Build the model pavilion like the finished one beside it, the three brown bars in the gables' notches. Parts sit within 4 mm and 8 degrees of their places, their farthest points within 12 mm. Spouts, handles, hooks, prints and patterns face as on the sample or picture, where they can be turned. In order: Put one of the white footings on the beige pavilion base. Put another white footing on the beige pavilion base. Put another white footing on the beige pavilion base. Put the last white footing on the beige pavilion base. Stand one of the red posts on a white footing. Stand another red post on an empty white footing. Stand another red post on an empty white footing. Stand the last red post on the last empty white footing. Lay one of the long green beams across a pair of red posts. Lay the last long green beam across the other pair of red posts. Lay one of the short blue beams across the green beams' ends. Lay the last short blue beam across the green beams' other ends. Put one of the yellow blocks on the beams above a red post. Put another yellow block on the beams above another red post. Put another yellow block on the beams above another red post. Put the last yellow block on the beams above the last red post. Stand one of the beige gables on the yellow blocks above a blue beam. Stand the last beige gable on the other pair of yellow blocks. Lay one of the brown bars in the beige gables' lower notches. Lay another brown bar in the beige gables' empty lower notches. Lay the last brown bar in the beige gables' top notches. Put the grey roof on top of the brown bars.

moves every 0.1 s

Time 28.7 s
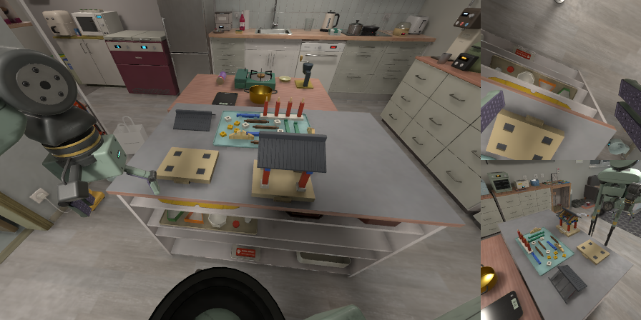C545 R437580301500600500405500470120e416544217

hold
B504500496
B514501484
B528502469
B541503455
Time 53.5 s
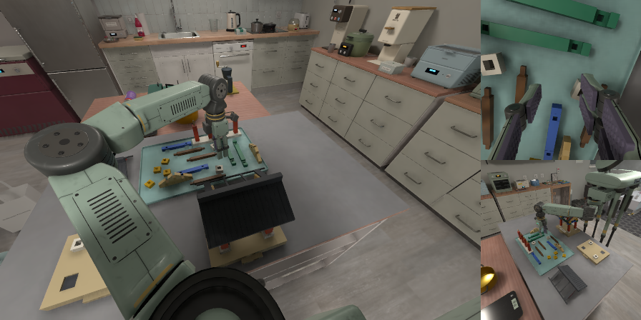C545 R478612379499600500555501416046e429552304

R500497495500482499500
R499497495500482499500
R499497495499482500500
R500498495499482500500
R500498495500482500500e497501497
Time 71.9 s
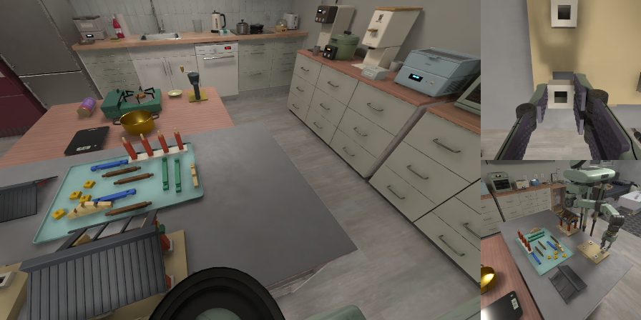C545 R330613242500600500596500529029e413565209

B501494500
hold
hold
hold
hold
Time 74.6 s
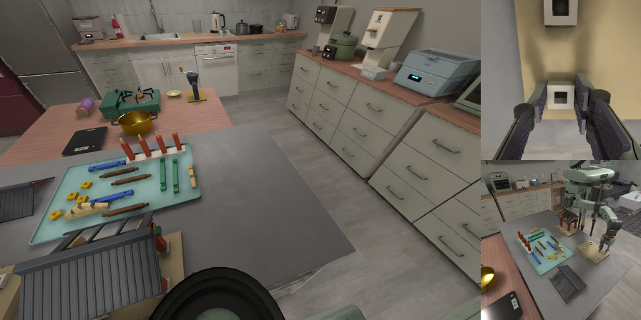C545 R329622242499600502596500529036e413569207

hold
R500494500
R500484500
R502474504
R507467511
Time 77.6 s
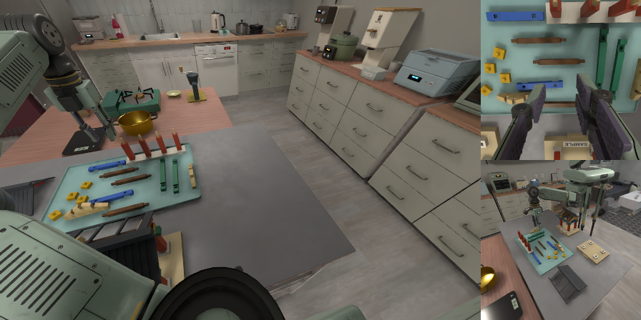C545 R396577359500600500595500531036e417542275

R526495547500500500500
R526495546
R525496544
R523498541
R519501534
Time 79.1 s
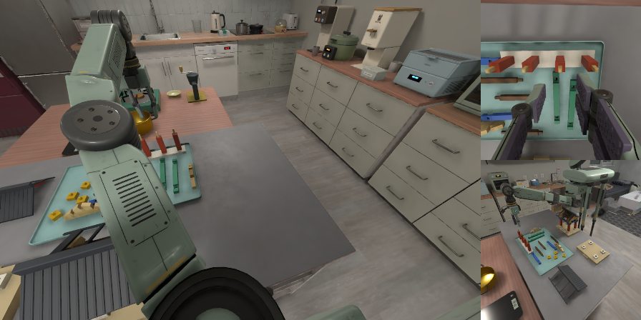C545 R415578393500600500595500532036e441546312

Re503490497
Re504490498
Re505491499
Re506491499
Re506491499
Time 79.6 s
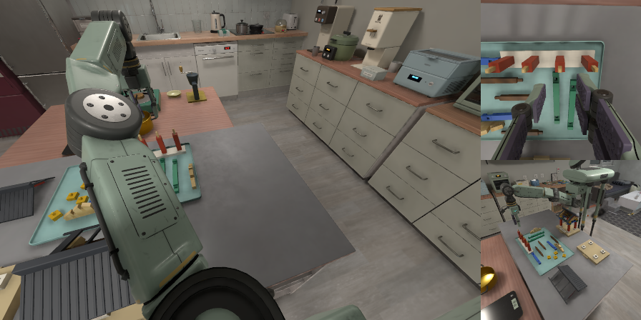C545 R415578393500600500595500532036e443541311

Re506492499
Re507492500
hold
Re507494501
hold
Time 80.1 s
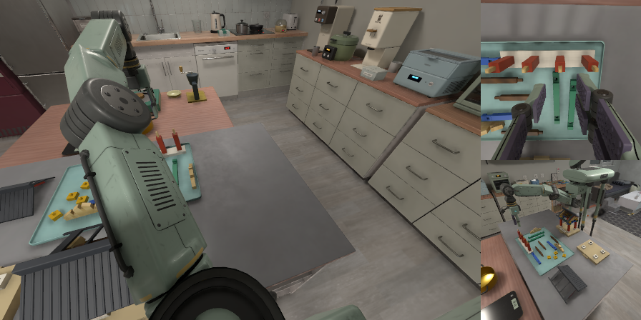C545 R415578393500600500595500532036e446537311

hold
hold
R499510500
R499521501
R499527501e486505492
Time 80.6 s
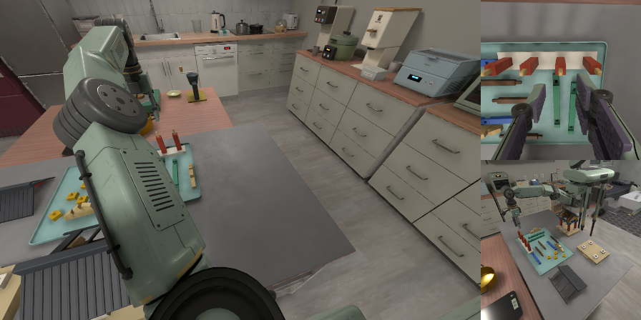C545 R414583393500600500595500532036e445536310

R499527502e484509493
R499523501e486509494
R500517501e490508496
R500509500e494505497
hold
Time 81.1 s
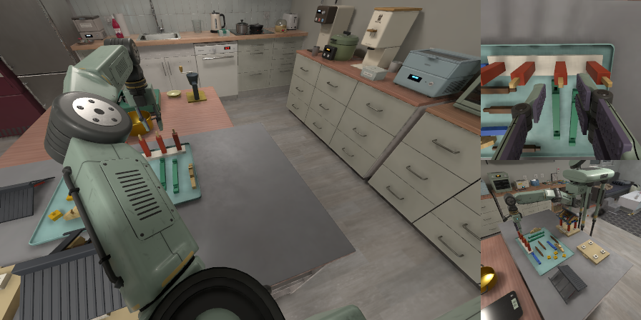C545 R414593394500600500595500532036e439540307

R500500500
hold
R500502500
R500509500500499500500
R499517500500498500500e490509497
R499524500e486515495
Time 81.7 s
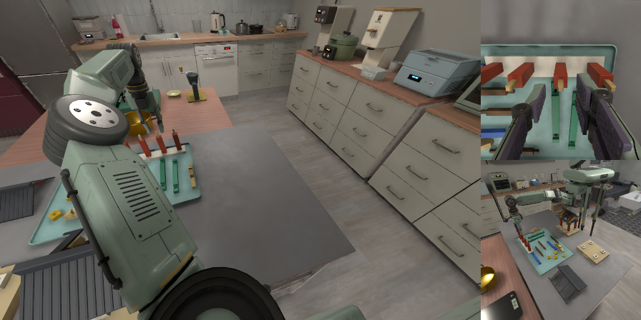C545 R414597394500600500594500533036e437542307

R500528500e487515495
R501528500e490512496
R501524500
R500519500
R499514500500500500475
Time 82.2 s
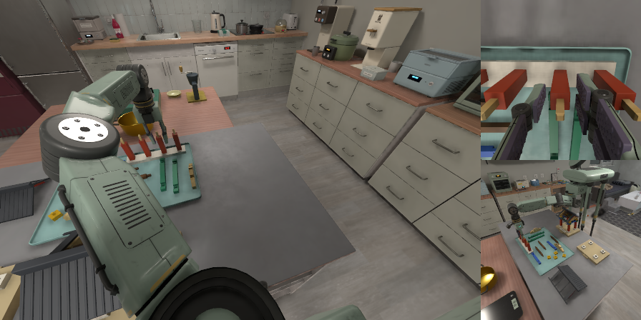C545 R414610394500600500594500533036e432548305

R500508500
hold
R500501500
hold
hold
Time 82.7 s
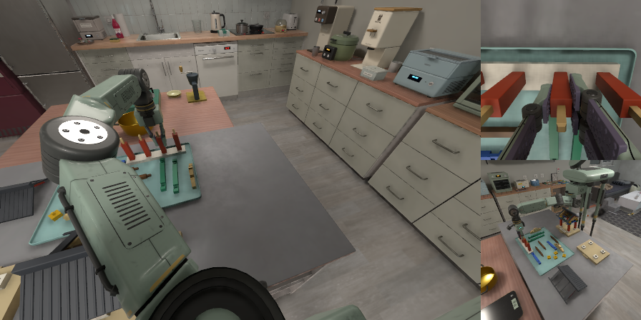C545 R414612394500600500594500533020e432549305

R500489500
R499478498
R498469489
R497468477500498500500e488483476
R495474463500495500500e475488461
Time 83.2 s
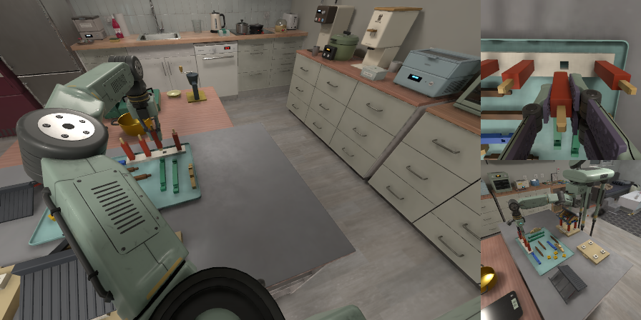C545 R413601389500600500594500534019e430543300

R491482453500492500500e468495451
R489488448499489499500e468503449
R489490447499488499500e471509449
R487493446499487499500e478503448
R485495446499486499500e483502449
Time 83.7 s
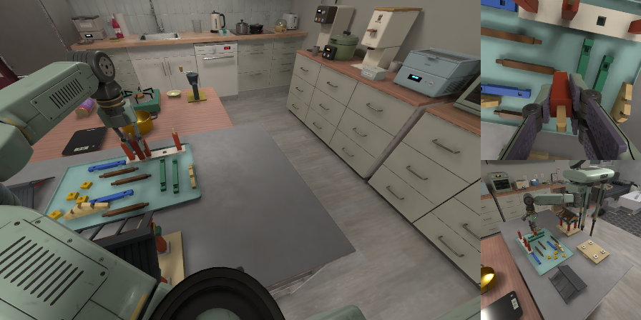C545 R409594365499600501587500550019e415543272

R485496448499486499500e486506451
R483497449499485499500e491503451
R482497448499484499500e496499451
R480497447500484500500
R479498449500484500500
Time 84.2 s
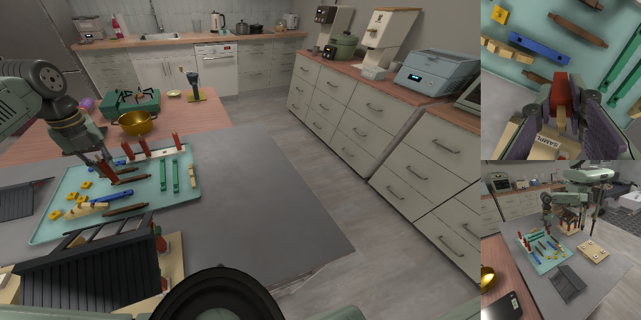C545 R399591334499600501568500574019e411543244

R478499450499483499500e501506457
R477500451499483499500e500513461
R474500451499483499500e504510461
R474500452499483500500e508503464
R473500453499483500500
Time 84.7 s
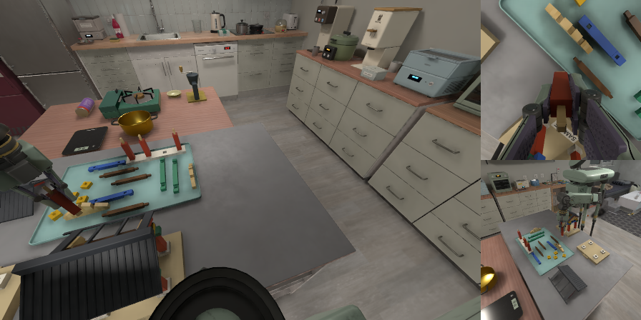C545 R387591309500600501544499590019e413546222

R472501454500483500500
R469501454500483500500
R469501455499484500500
R468501456499484500500
R467501457500484500500
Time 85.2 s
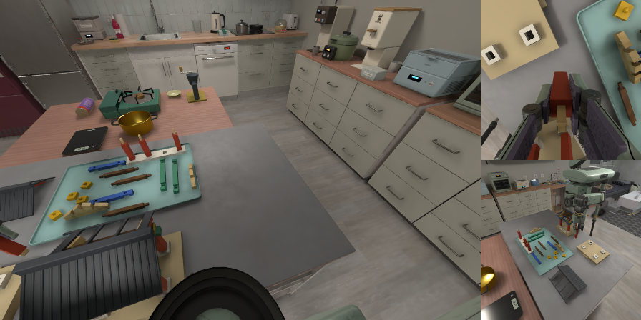C545 R369592282500600500511500599019e418548208

R465502458500485501500
R464502459499486501500
R463503460499486500500
R462504460500487500500e499499502
R462504462500488501500e497500505
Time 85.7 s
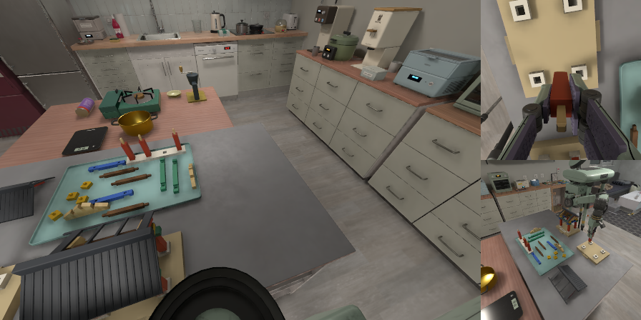C545 R350593260501600501484500599019e419549205

R462504464499490502500
R464506468499492501500
R467508473499494501500
R474511479
R483514486
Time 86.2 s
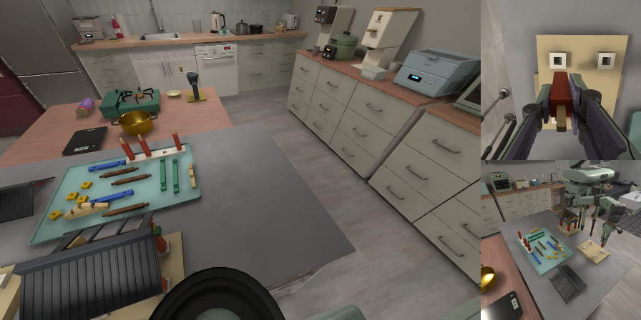C545 R333596244501600500471500596019e415553212

R490515493
R495510498
R499503501500500500500
hold
hold
hold
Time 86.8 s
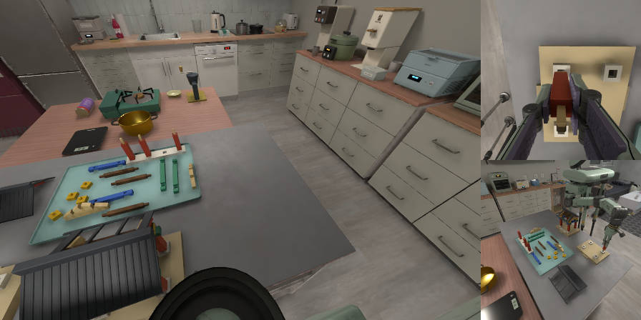C545 R329601241500600500471500596019e414555212

R500502501
R500505501501500500500
R500506500
R500505500
R500505500
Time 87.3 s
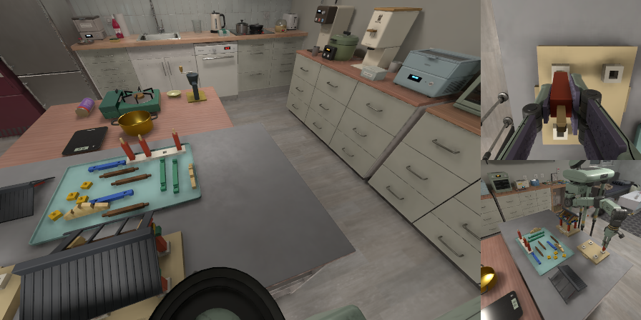C545 R329603241500600501471499596019e414556212

R500506500
R500506500
R500505500
R499506500
R499507500
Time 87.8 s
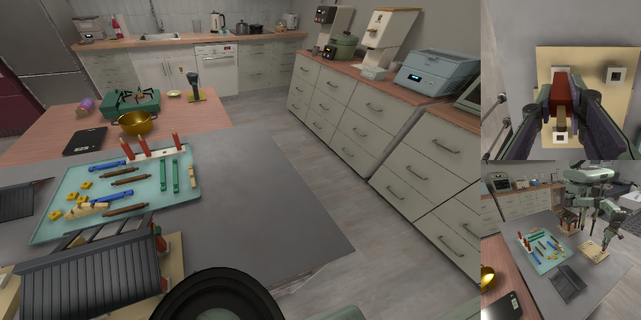C545 R329606241500600501471499596019e413557211

R499508500
R499508499
R499508499
R499508500500500500500
R499511500
R499513500
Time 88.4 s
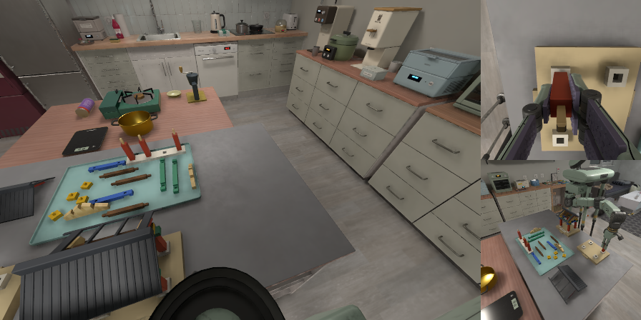C545 R329607241500600501471499596019e413558211

R499501500
hold
hold
hold
hold
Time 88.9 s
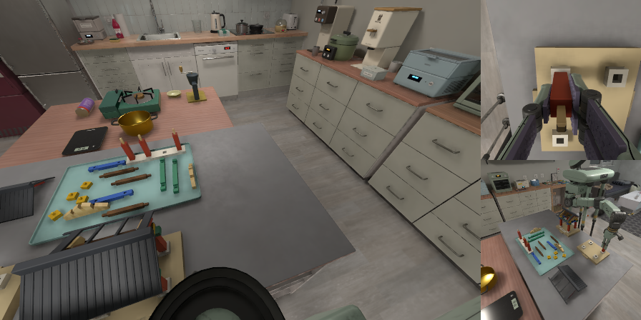C545 R329607241500600501471499596019e413558211

hold
R500504499
R500506499
hold
hold
R500504500500500499510
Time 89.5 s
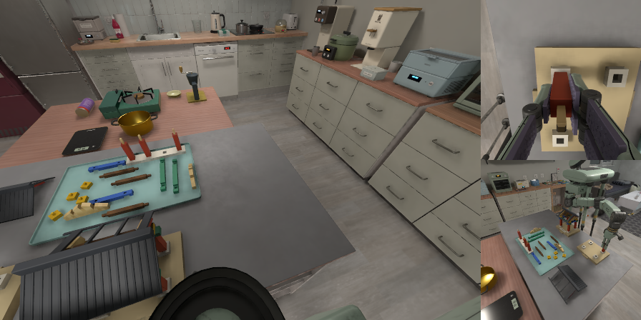C545 R329607241500600501471499596019e413558211

R500502500500500499512
R500501500
hold
hold
R499498500
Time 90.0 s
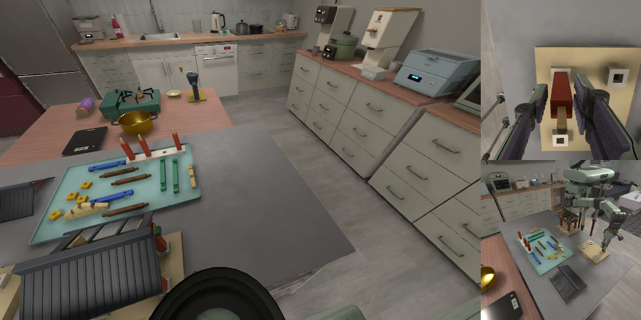C545 R329607241501600501471499596031e413558211

R500488500
R500476500
R501464501
R502458504
R508455513500501500500
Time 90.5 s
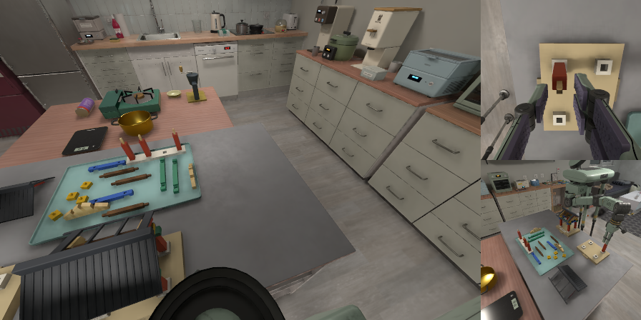C545 R330591242501600501471499596031e413552216

R516458525499503500505
R522466535499506500500
R526475541500509500500
R528482544500511500500e501496501
R530485545500512500500e499500502
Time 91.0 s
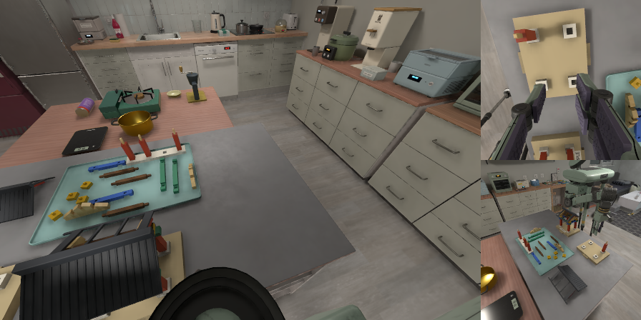C545 R343575263500600500485500599036e416543218

R529490546500512499500e497501507
R530491547500513499500e496500511
R529493546501514499500
R529494546501515499500
R530495547500515499500
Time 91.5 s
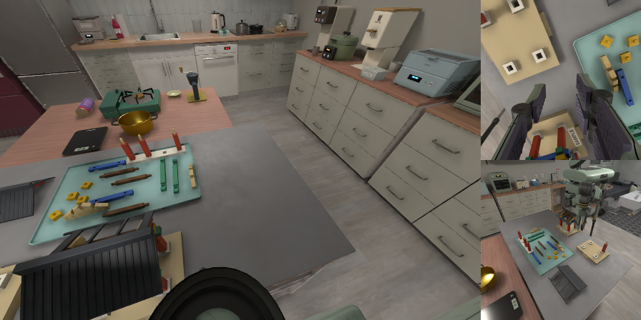C545 R359571288500600500512500599036e414543224

R530497547500515500500e494502521
R530498547500516500500e493504524
R529498546500516499500
R529498546500516499500e499494527
R530499547501516500500e500493528
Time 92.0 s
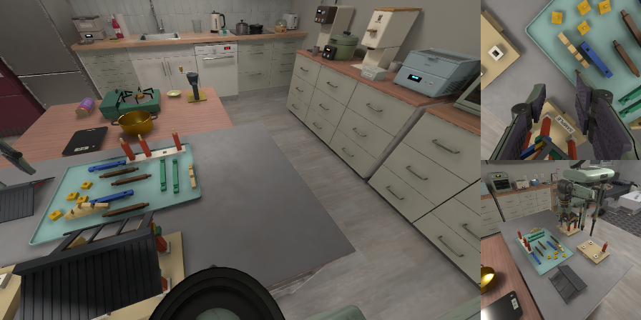C545 R374570311501600499538500592036e412542237

R530499548501517500500
R530500548500517500500
R530501547500516500500
R530501546500516500500
R530501547501516500500
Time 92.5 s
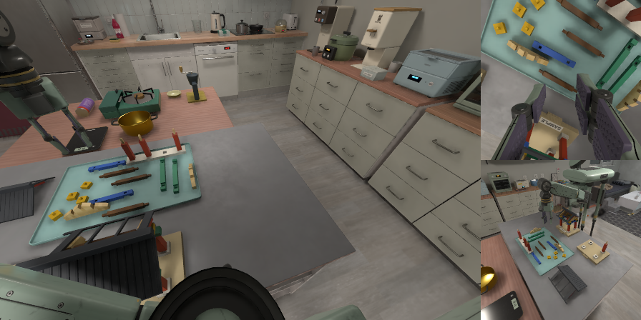C545 R390570338500600499565501576036e413541257

R529501547501515500500
R530501548500516500500
R529502546500515500500
R530503546501514500500
R530503547501514500500
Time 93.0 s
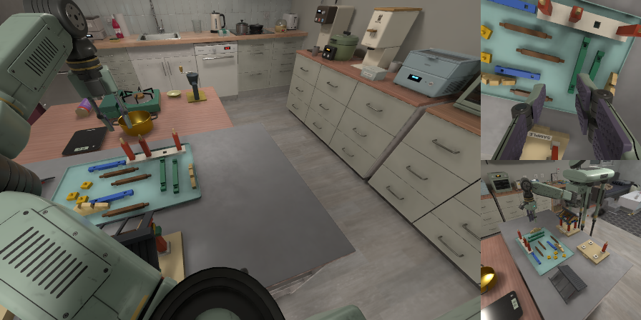C545 R408571366501600499585500553036e419541280

R531503548500513501500
R531504548500512501500
R528504545501511500500
R527505544501510500500
R523507538501507501500
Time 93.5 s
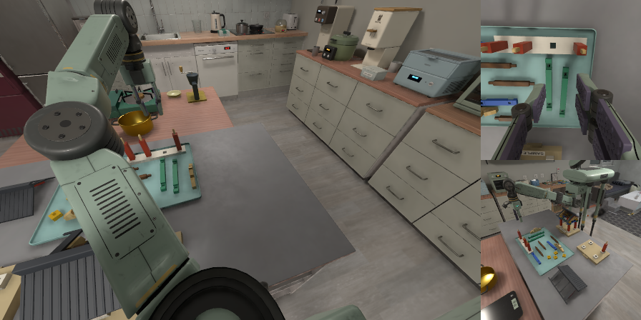C545 R424573390500600498594500533036e435543305

R521508532
R513510522501501500500
R508512514
R503508507
hold
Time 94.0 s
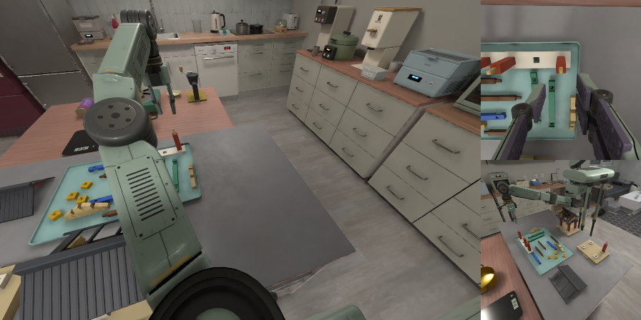C545 R429578399500600499595500531036e446547316

hold
hold
hold
Re501496498
Re502491497
